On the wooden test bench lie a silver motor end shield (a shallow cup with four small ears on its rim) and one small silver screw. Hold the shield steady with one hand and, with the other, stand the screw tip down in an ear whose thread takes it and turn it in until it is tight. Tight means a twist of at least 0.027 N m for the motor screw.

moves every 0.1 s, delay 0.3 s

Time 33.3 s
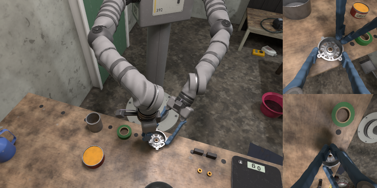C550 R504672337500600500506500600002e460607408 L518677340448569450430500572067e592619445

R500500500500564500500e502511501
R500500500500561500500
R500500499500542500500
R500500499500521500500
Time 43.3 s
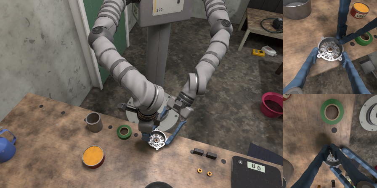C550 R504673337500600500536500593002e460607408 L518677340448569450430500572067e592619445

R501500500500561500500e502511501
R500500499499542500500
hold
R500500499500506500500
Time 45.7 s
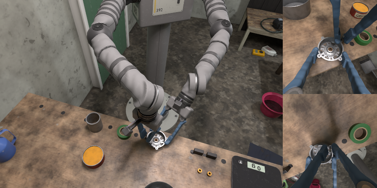C550 R505673337500600500409500541011e460602407 L518677340448569450431500572067e592619445

R500500500500435500500
R500500500500436500500
R500500500500436500500
R500500500500439500489
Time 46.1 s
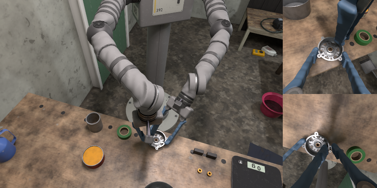C550 R505673337500600500408500462011e460600407 L518677340448569450431500572067e592619445

R500500500500457500500
R500500500500482500500
R500500500500516500500e500505500
R500500500500543500500
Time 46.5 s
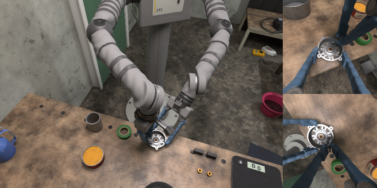C550 R505673337500600500457500410011e460598407 L518677340448569450431500572067e592619445

R500500500500559500500
R500500500500564500500
R500500500500565500500
R500500500500565500500
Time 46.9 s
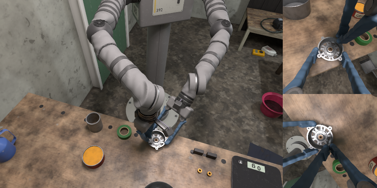C550 R505673337500600500426500433002e460600407 L518677340448569450431500572067e592619445

R500500500500565500500
R501500500500565500500
R501500500500565500500
R501500500500565500500
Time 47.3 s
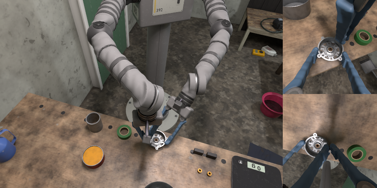C550 R504673337500600500400500508002e460602407 L518677340448569450431500572067e592619445

R501500500500565500500
R501500500500565500500
R501500500500565500500
R501500500500564500500e500511501
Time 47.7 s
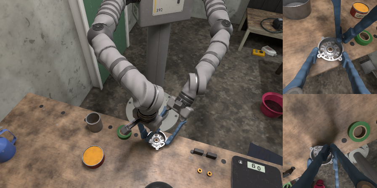C550 R504673337500600500438500579002e460604407 L518677340448569450431500572067e592619445

R501500500500564500500
R501500500500565500500
R501500500500565500500
R501500500500565500500
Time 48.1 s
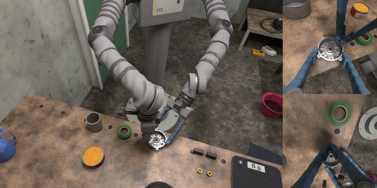C550 R504673337500600500515500599002e460607408 L518677340448569450430500572067e592619445

R501500500500565500500
R501500500500561500500
R500500499500542500500
hold
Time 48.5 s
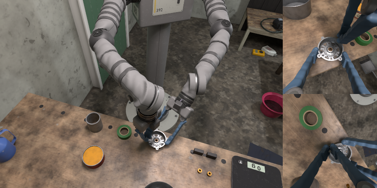C550 R504673337500600500583500556002e461609408 L518677340448569450430500572067e592619445

R500500499499506500500
hold
hold
hold
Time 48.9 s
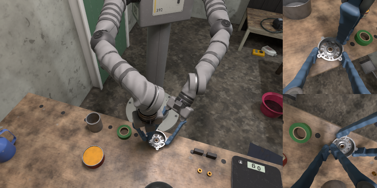C550 R505673337500600500598500522002e461611408 L518677340449569449430500572067e592619445

R500500500500499500510
R500500500500495500505
R500500500500476500500
R500500499500455500500
R500500499500441500500
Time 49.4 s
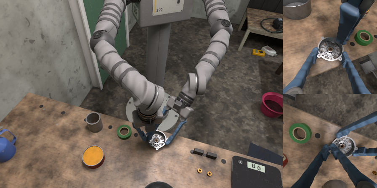C550 R505673337500600500597501523003e460611408 L518677340448569450430501572067e592619445

R500500500500436500500
R500500500500435500500
R500500500500435500500
R500500500500436500500
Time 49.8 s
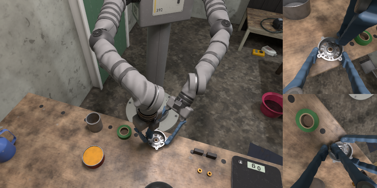C550 R505673337500600499564500577011e460608408 L518677340448569450431500572067e592619445

R500499500500436500500
R500500500500436500500
R500500500500435500500
R500500500500435500500
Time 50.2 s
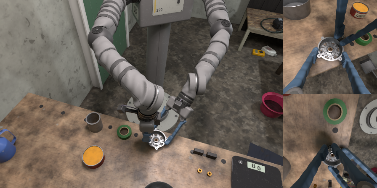C550 R505673337500600499488501599011e459605407 L518677340448569450431500572067e592619445

R500500500500435500500
R500500500500436500500
R500500499500436500500
R500500500500436500500
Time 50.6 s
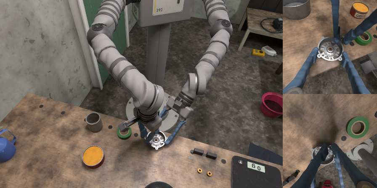C550 R505673337500600500419500559011e459603407 L518677340448569450431500572067e592619445

R500500500500435500500
R500499500500435500500
R500500500500435500500e501498500
R500500500500435500500
